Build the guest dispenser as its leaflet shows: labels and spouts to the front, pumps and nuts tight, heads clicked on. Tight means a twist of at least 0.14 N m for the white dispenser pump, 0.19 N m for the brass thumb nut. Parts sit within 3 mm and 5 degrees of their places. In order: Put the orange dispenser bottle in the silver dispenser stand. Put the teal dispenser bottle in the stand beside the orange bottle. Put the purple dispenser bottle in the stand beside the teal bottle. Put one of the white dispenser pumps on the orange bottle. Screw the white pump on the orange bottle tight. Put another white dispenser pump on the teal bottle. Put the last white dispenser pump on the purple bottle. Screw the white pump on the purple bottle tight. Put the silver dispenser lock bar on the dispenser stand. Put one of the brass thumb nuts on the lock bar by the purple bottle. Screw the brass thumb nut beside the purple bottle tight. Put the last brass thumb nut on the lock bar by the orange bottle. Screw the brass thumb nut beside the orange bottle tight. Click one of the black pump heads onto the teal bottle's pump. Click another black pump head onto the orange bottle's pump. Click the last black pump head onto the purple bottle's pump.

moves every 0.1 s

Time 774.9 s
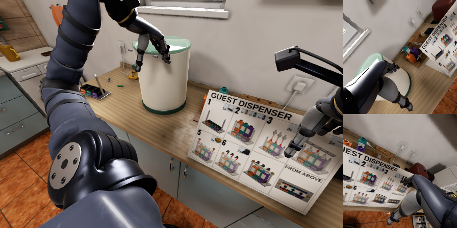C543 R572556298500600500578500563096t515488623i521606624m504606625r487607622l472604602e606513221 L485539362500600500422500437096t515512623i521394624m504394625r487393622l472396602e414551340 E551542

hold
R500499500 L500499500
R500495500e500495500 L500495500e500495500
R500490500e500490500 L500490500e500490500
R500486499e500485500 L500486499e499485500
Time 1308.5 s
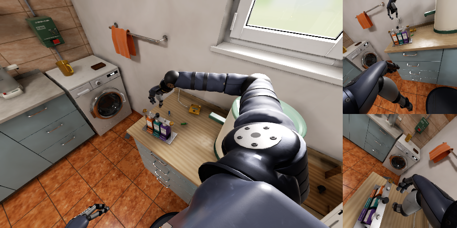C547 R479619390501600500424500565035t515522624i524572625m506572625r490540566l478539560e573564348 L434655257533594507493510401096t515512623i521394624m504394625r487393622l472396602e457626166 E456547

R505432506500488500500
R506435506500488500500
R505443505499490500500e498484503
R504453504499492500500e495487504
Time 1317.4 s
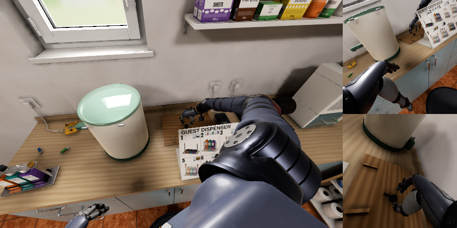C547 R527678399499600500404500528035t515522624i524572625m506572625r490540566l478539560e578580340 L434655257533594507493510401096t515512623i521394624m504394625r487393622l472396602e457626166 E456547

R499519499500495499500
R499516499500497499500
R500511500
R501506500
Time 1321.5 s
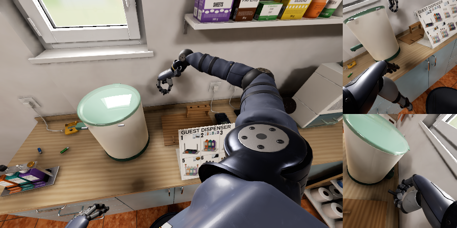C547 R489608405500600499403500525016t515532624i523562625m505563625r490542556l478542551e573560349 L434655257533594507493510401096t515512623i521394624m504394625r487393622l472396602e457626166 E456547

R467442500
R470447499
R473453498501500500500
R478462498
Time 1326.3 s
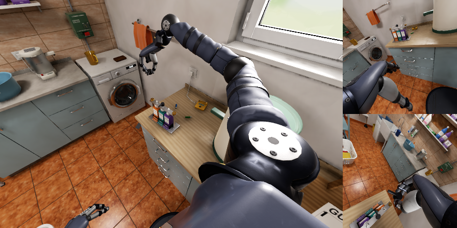C547 R472579404500600500403500525016t516531624i523562625m506563625r490543555l478542551e557554356 L434655257533594507493510401096t515512623i521394624m504394625r487393622l472396602e457626166 E456547

hold
hold
hold
R505508503500503500500
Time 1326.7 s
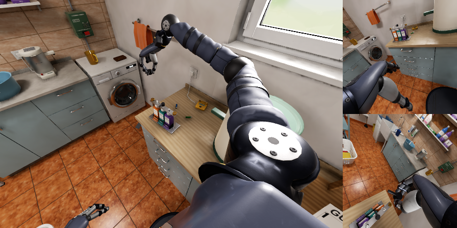C547 R473580405500600500403500525016t516531624i523562625m506563625r490543555l478542551e556554356 L434654257533594507493510401096t515512623i521394624m504394625r487393622l472396602e457626166 E456547

R507521511500507500500
R508534518500511500500
R507544520500514499500
R505554519500517499500
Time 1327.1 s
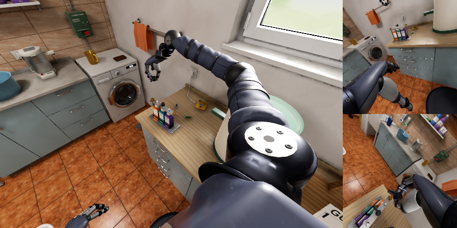C547 R476596412501600499409501542016t516531624i523562625m506563625r490543555l478542551e559558354 L434655257533594507493510401096t515512623i521394624m504394625r487393622l472396602e457626166 E456547

R501560517500519500500t501518494
R498562515501520501500e495516499
R497561514501519500500
R497555512501515500500
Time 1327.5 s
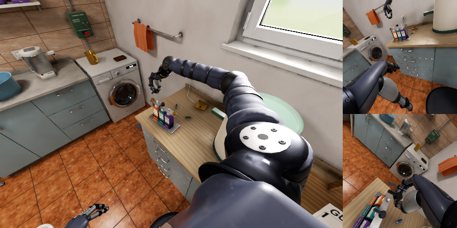C547 R476620418501600499423501564016t515531624i523562625m506563625r490543555l478542551e556566354 L434655257533594507493510401096t515512623i521394624m504394625r487393622l472396602e457626166 E456547

R498547509501512501500
R500534506501507501500
R501523503501503500500
R501511502
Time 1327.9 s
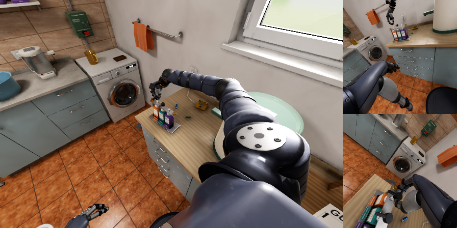C547 R476637421500600500431500573016t515531624i523562625m506563625r490543555l478542551e552572353 L434655257533594507493510401096t515512623i521394624m504394625r487393622l472396602e457626166 E456547

hold
hold
hold
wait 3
R500501500t501524491i498489497m499489495
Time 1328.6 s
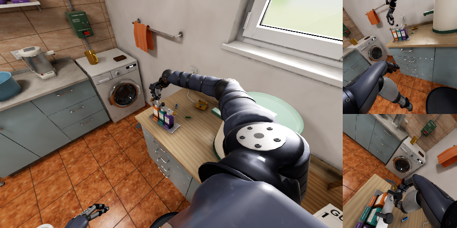C547 R476637421500600500431500573016t515531624i523562625m506563625r490543555l478542551e552573353 L434655257533594507493510401096t515512623i521394624m504394625r487393622l472396602e457626166 E456547

R500503500499501501500t501526490i498488496m499488494
R500505500t501527489i498487495m500487494
R500505500499501500500
R500505500
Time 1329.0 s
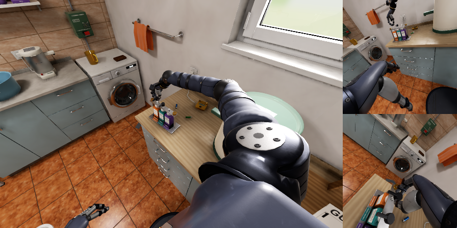C547 R476639421499600499432500573015t514532624i523562625m507563625r490543555l478542551e551574353 L434655257533594507493510401096t515512623i521394624m504394625r487393622l472396602e457626166 E456547

R500506500
R500506500
R499505500
R499505500
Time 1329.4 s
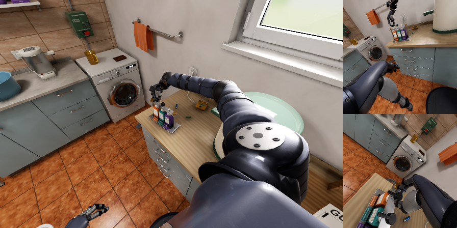C547 R476641422500600499432501574015t514532624i524562625m507563625r490543555l478542551e550575353 L434655257533594507493510401096t515512623i521394624m504394625r487393622l472396602e457626166 E456547

R500505500t504527489i498488496
R501505500
R501505500
R500505499
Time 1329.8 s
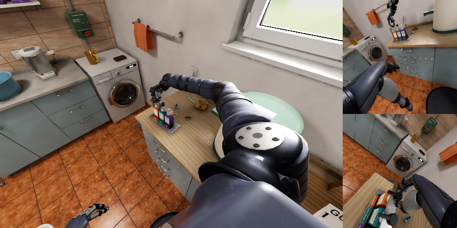C547 R475643422499600499432500574015t515532624i524562625m507563625r490543555l478542551e550575353 L434655257533594507493510401096t515512623i521394624m504394625r487393622l472396602e457626166 E456547

R501507499500500500500
R501508500
R501508500
hold
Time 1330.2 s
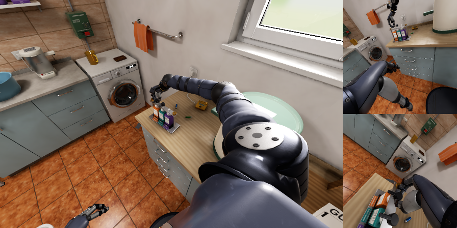C547 R475643422499600500432499574015t515532624i524562625m507563625r490543555l478542551e550576353 L434655258533594507493510401096t515512623i521394624m504394625r487393622l472396602e457626167 E456547

hold
hold
R501504500
R501501500
R501498500
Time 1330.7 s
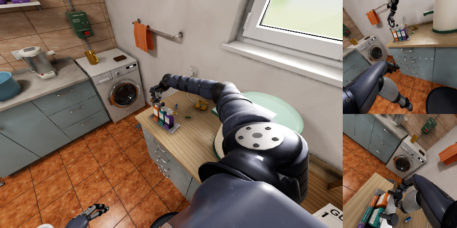C547 R475643422499600499432500574015t515532624i524562625m507563625r490543555l478542551e550576353 L434655257533594507493510401096t515512623i521394624m504394625r487393622l472396602e457626166 E456547

R501495500
hold
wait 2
Rt502514496i499493498m499492497
Rt500501500i500499500m500499500
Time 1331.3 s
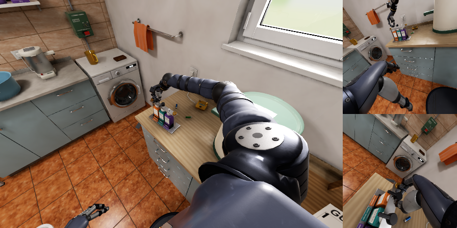C547 R476642421499600499432500574016t515532624i524562625m507563625r490543555l478542551e551575352 L434655257533594507493510401096t515512623i521394624m504394625r487393622l472396602e457626166 E456547

R500497499t500499500i500502500m500502500
Rt500498500i500503500m500503500
Rt500497499i500504499m500504499
Rt500492500i500507500m500507500r500499502l500499501
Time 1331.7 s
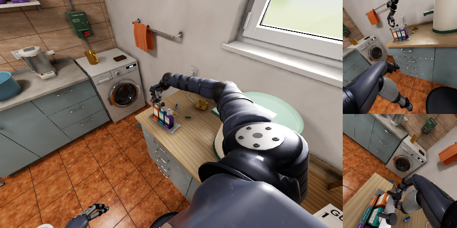C547 R476641422499600499432500574022t515529624i524566625m507567625r490543555l478542551e551575353 L434655257533594507493510401096t515512623i521394624m504394625r487393622l472396602e457626166 E456547

Rm500505500r500498506l501498505
Rr500499504l500499503
Rr500497504l501498505
Rr500498504l500499504
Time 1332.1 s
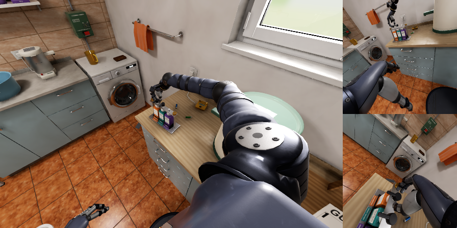C547 R476641421499600499432500574034t515522624i524571625m507571625r490541561l478540555e551575353 L434655257533594507493510401096t515512623i521394624m504394625r487393622l472396602e457626166 E456547

hold
Rl500500502
Rr500500502
Rl501500501
Rr500501501
R500493500r500501501
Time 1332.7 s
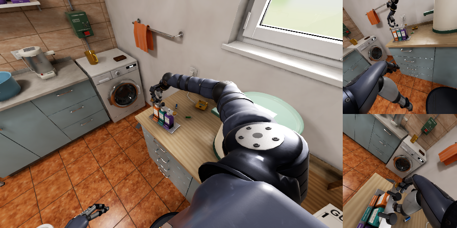C547 R476642421499600499432500574035t515522624i524571625m507571625r490539565l479539559e551575353 L434655257533594507493510401096t515512623i521394624m504394625r487393622l472396602e457626166 E456547

R500481500
R499466497500497500500
R498454491499493499500e511480503
R497443486499488499500e512477503
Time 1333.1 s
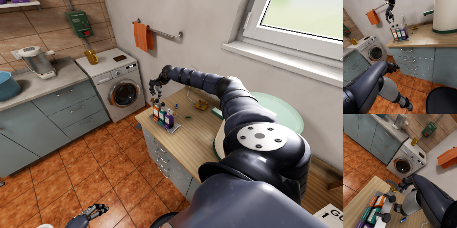C547 R475628420500600499429501570035t515522624i524571625m507571625r490540566l479539559e554570353 L434655257533594507493510401096t515512623i521394624m504394625r487393622l472396602e457626166 E456547

R497437481499484499500e511477503
R496434479499481499500e508478502
R495433478500480499500e504479502
R496438480500482500500
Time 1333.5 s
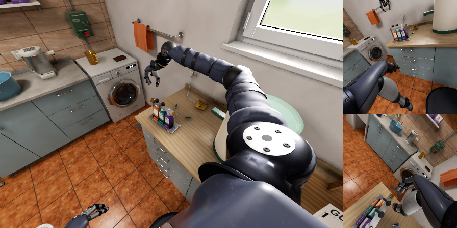C547 R473600411501600499413502549035t515522624i524571625m507571625r490540566l479539559e558560355 L434655257533594507493510401096t515512623i521394624m504394625r487393622l472396602e457626166 E456547

R497447483500484501500
R498459487500488501500
R499472491499492501500
R499483494499495500500
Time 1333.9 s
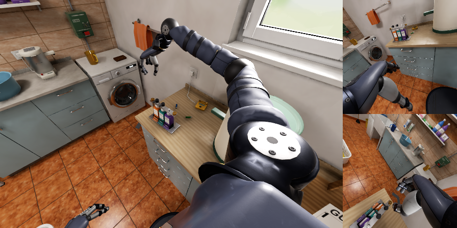C547 R473581405500600500405500532035t515522624i524571625m507571625r490540566l479539559e557555355 L434655257533594507493510401096t515512623i521394624m504394625r487393622l472396602e457626166 E456547

hold
hold
hold
hold
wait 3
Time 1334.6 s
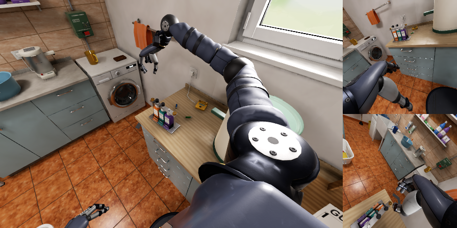C547 R472580405500600499405501530035t515522624i524571625m507571625r490540566l479539559e557555355 L434655257533594507493510401096t515512623i521394624m504394625r487393622l472396602e457626166 E456547

R499500500 B498500500
B492500500
B482500500
B472500500
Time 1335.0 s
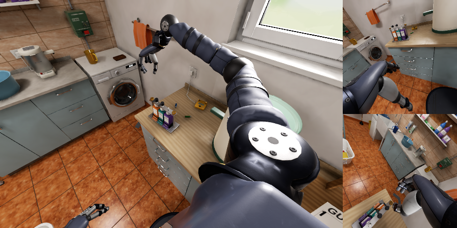C548 R472580404501600499405501530035t515522624i524571625m507571625r490540566l479539559e558555354 L435655257533594507493510401096t515512623i521394624m504394625r487393622l472396602e458626165 E456547

B463500500
B456500500
B449500500
B443500500
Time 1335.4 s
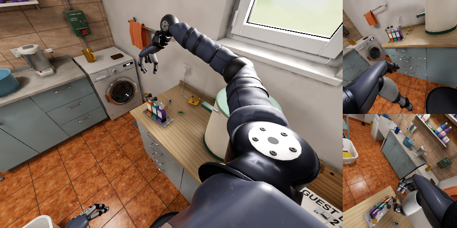C547 R472580405500600499405501530035t515522624i524571625m507571625r490540566l479539559e557555355 L434655257533594507493510401096t515512623i521394624m504394625r487393622l472396602e457626166 E456547

B438500500
B434500500
B432500500
B431500500
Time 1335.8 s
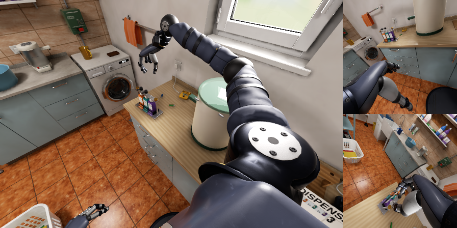C547 R472580404501600499405501530035t515522624i524571625m507571625r490540566l479539559e559555352 L434655257533594507493510401096t515512623i521394624m504394625r487393622l472396602e460626163 E456547

B432500500
B434500500
B438500500
B442500500
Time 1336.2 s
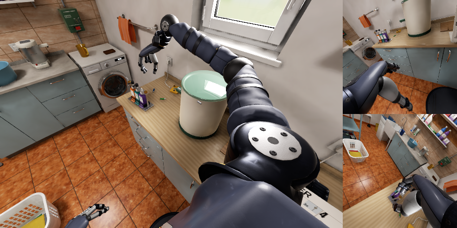C547 R472580405500600499405500530035t515522624i524571625m507571625r490540566l479539559e556555356 L434655257533594507493510401096t515512623i521394624m504394625r487393622l472396602e457626166 E456547

B448500500
B455500500
B463500500
B471500500
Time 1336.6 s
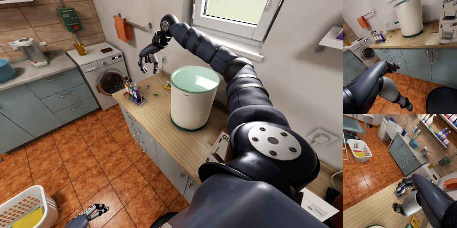C547 R472579405500600499405500530035t515522624i524571625m507571625r490540566l479539559e556555356 L434654258533594507493510401096t515512623i521394624m504394625r487393622l472396602e456626167 E456547

B481500500
B491500500
B498500496
B500500485
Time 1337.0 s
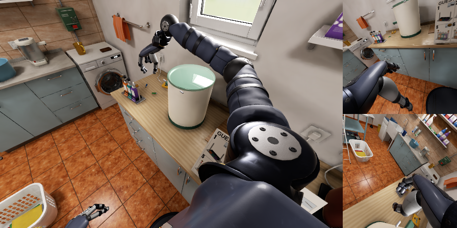C547 R472580405500600499405500530035t515522624i524571625m507571625r490540566l479539559e556555356 L434655257533594507493510401096t515512623i521394624m504394625r487393622l472396602e457626167 E456547

B500500471
R503500500 B500500458
R506499499500501501500 L503499500 B500500447
B500500438
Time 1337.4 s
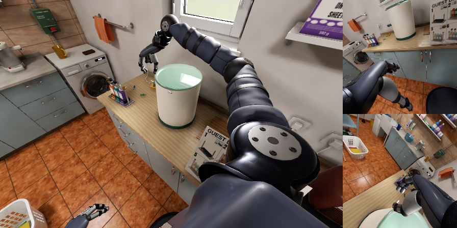C547 R473580405501600499405501530035t515522624i524571625m507571625r490540566l479539559e560555354 L434655257533594507493510401096t515512623i521394624m504394625r487393622l472396602e456626167 E456547

B500500431
R499500500 B500500427
B500500426
B500500429
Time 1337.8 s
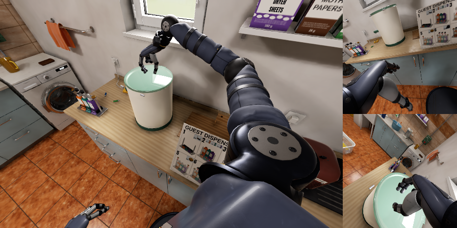C547 R473580404500600499405500531035t515522624i524571625m507571625r490540566l479539559e558555355 L434655257533594507493510401096t515512623i521394624m504394625r487393622l472396602e457626166 E456547

B500500434
B500500441
B500500450
B500500462
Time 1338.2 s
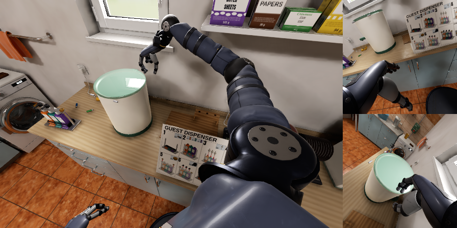C547 R473580405500600499405500531035t515522624i524571625m507571625r490540566l479539559e557555355 L434655257533594507493510401096t515512623i521394624m504394625r487393622l472396602e457626166 E456547

R498500499 L499500499 B500500476
R498500499 B500500490
R497500499 L499500499
hold
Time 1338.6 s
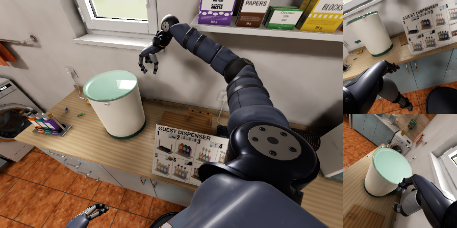C547 R472580404500600499405500531035t515522624i524571625m507571625r490540566l479539559e557555355 L434655257533594507493510401096t515512623i521394624m504394625r487393622l472396602e457626166 E456547

hold
hold
hold
R505510498500498500500
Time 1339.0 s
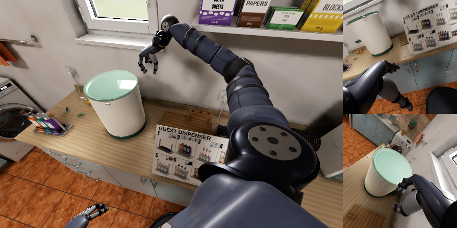C547 R472580404500600499405500531035t515522624i524571625m507571625r490540566l479539559e557555355 L434655257533594507493510401096t515512623i521394624m504394625r487393622l472396602e457626166 E456547

R509521495500495500500
R515532492501492501500
R521540490501489501500
R528548487500487500500
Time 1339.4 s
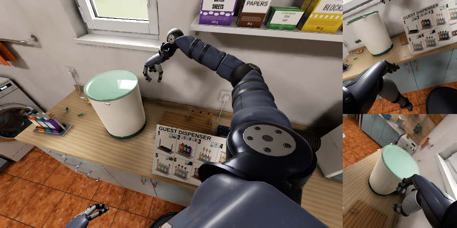C547 R477591402499600500402499522035t515522624i524571625m507571625r490540566l479539559e565559352 L434655257533594507493510401096t515512623i521394624m504394625r487393622l472396602e457626166 E456547

R532552486500485500500
R534552485500485501500
R535551485500485501500
R537550484500485501500
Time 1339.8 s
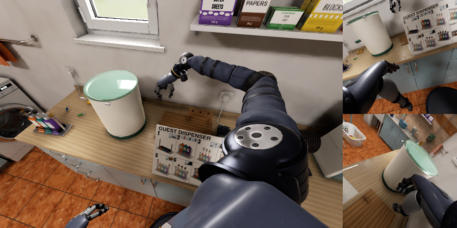C547 R491613396499600500400499500035t515522624i524571625m507571625r490540566l479539559e576563347 L434655257533594507493510401096t515512623i521394624m504394625r487393622l472396602e457626166 E456547

R539550484500485500500
R541548485500485500500
R542547485500485500500e511498493
R544546485500485500500e507500496
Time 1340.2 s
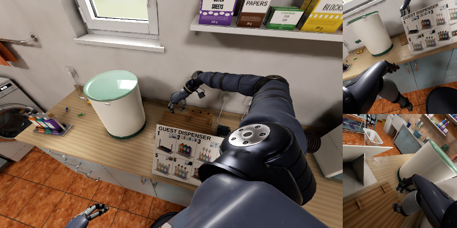C547 R511637388498600500403498475035t515522624i524571625m507571625r490540566l479539559e583563342 L434655257533594507493510401096t515512623i521394624m504394625r487393622l472396602e457626166 E456547

R545544486500485499500e506506494
R546543485500485499500e504508495
R547541486500485500500
R548539487500486499500
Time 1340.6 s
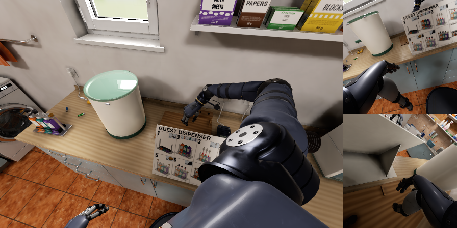C547 R531656382498600500411498454035t515522624i524571625m507571625r490540566l479539559e585566340 L434655257533594507493510401096t515512623i521394624m504394625r487393622l472396602e457626166 E456547

R548537487500487499500
R542531489500489499500
R535526492501491499500
R525520495501495499500
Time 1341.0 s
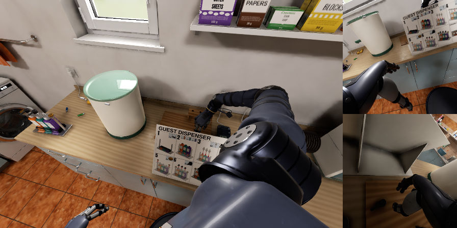C547 R548669378499600500419499441035t515522624i524571625m507571625r490540566l479539559e585571339 L434655257533594507493510401096t515512623i521394624m504394625r487393622l472396602e457626166 E456547

R516515496500498499500
R508508498
hold
hold
hold
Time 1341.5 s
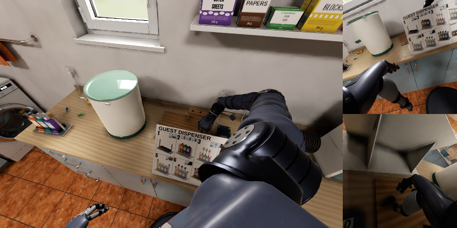C547 R554674376500600500421500439035t515522624i524571625m507571625r490540566l479539559e584574338 L434655257533594507493510401096t515512623i521394624m504394625r487393622l472396602e457626166 E456547

hold
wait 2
R501506500500499500500
R502512500500497500500
R502517500500497500500
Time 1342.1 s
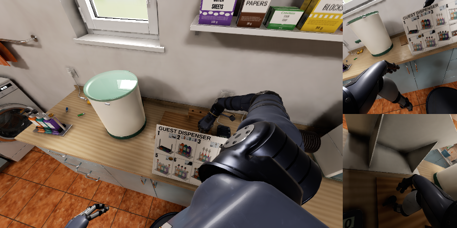C547 R554677376500600500422500437035t515522624i524571625m507571625r490540566l479539559e582577339 L434655257533594507493510401096t515512623i521394624m504394625r487393622l472396602e457626166 E456547

R502518501500497500500
R502516500
R501511500
R500506500
